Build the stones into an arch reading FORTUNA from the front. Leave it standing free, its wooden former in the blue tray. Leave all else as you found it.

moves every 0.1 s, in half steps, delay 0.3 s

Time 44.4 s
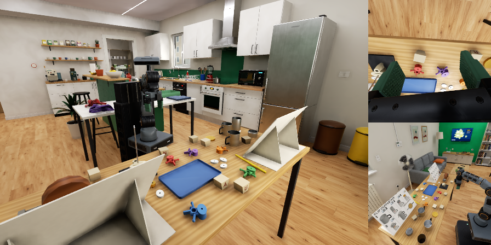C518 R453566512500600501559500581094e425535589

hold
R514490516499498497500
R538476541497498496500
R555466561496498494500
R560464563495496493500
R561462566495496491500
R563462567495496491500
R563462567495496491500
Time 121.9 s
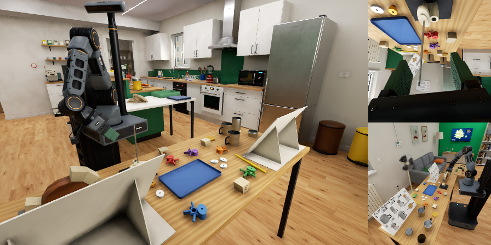C518 R420573426558576530438517577066e386471466

hold
R504502497
hold
hold
hold
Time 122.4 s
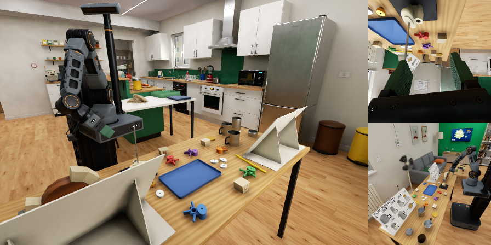C518 R416573431558576530438517576066e380471471

R525516521500504504500
R549532545500506509500
R564540556499508511500
R565542559499508511500
R566544561500510513500
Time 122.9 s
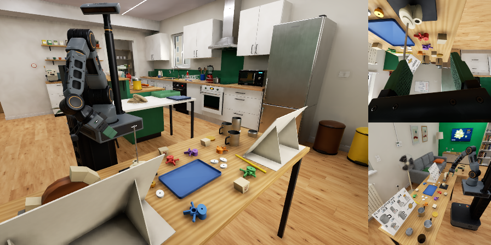C518 R423578437555578529439514578066e383471472

R568544561500510513500
R568544561501510512500
R566544561501510512500
R567544562499508511500
R567542562499508511500
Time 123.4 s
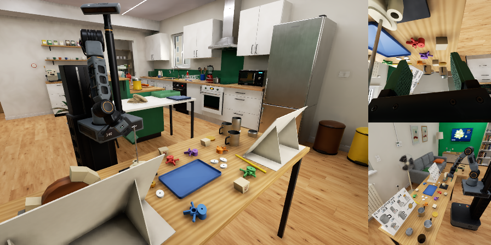C518 R439589452548584525444508583066e395472474

R568542561501510512500
R566544557501510512500
R559546552499508511500
R550546543500506509500
R539544530500504504500
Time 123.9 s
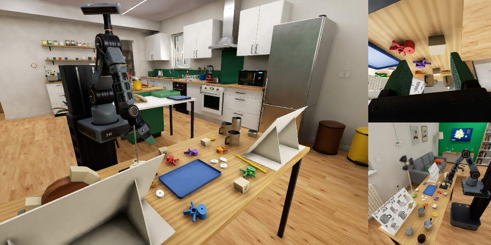C518 R457601469540589521451502587066e413478478

R525538517
R513522506500502500500
R504508500
R501500498500500500500
hold
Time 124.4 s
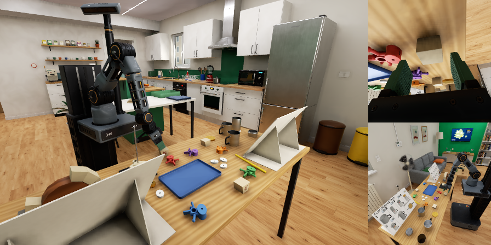C518 R466612476536591519455500589066e425486479

hold
R503514504
R505528507
R510534507
R511532505
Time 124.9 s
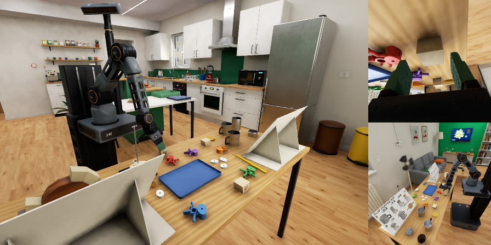C518 R466614477536591519454500589066e426487479

R511528505
R511524505
R505514503
hold
R500500500
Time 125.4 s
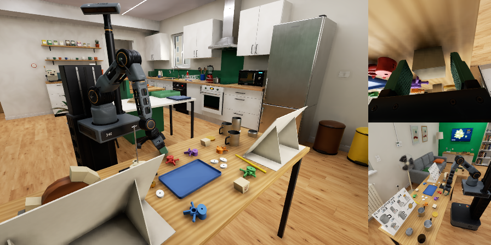C518 R469621478536591519454500589066e432494478

hold
R500500500500500500467
hold
hold
hold
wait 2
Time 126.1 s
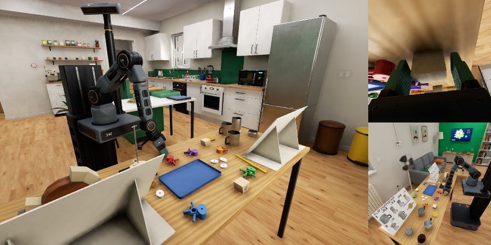C518 R469622478536591519454500589059e433494478

hold
hold
R500496500
R498474499
R492448494503504499500
R469438476511518501500
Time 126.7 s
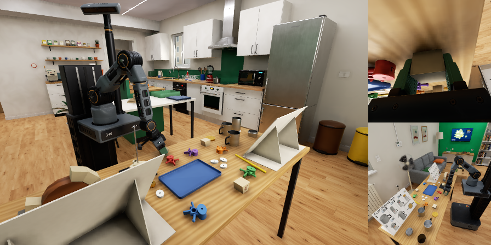C518 R469622478536591519454500589045e432494478

R449442459519532503500
R435454450523540503500
R427464448526544502500
R423468444528548503500
R424470442528546503500
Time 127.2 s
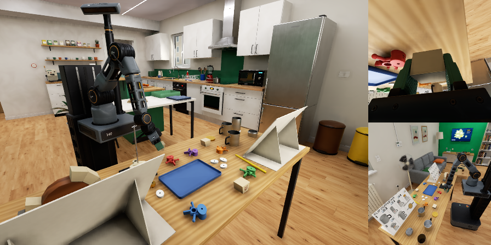C518 R461609472539590521470491595045e418482475

R425470445528546503500
R425470445528546503500
R425472445527546504500
R421472443526548506500
R422476446525548508500
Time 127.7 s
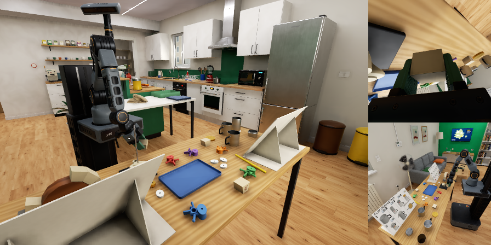C518 R440600457547585525513465593045e400477467

R421478448525546508500
R420482449526546511500
R418482448525546512500
R420486449525544512500
R420488449526546515500
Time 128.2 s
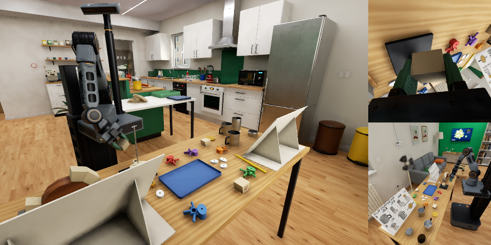C518 R419593442552582523552448567045e384475465

R419490451526546515500
R418490453525544517500
R417492452525544517500
R418492455525544517500
R418494455525544517500
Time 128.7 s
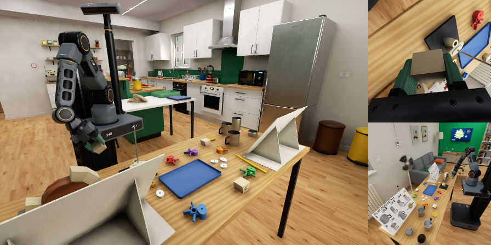C518 R395589427550584521582446520045e373476463

R418496455526544520500
R418498457526544520500
R418498457526542520500
R416498458525542521500
R418498459525542521500
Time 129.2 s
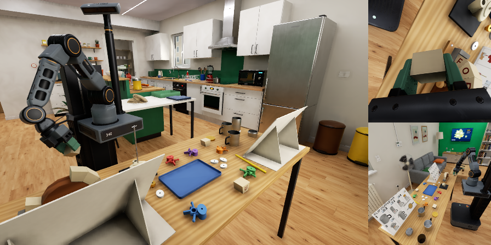C518 R375587416544587522589460477045e364480459

R419498460526542520500
R423500462524540519500
R435500468521532517500
R450500475515526514500
R473500487509514509500
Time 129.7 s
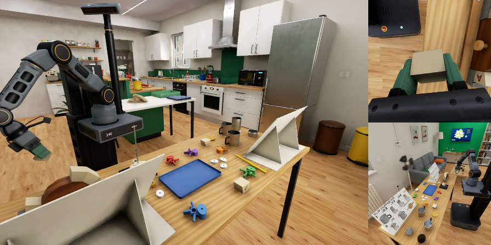C518 R350587404537589528574490434045e355489452

R493500496504504502500
hold
hold
hold
B507500500
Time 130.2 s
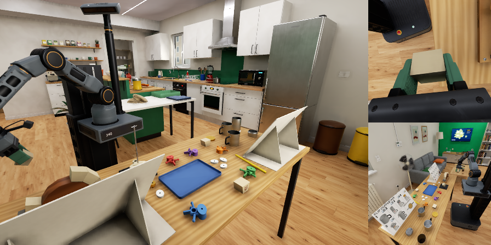C518 R343587401534589531566501425045e352493449

B519500498
B533500497
B545500495
B554500495
B558500494
